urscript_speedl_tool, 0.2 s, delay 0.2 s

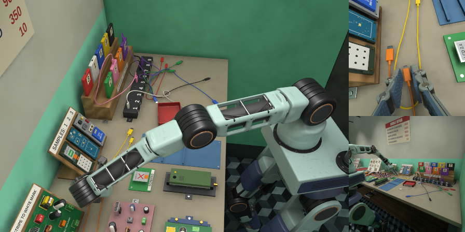R -243 1020 694, 0 76 65, 100 0 -1, 19. Base. Camera 1044, 0 71 71, 100 0 0

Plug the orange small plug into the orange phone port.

speedl(in_tool([-0.008, -0.005, 0.007, -0.03, -0.03, 0.03]), a=5)
rq_move(255)
set_base([0.000, 0.000, 0.00])
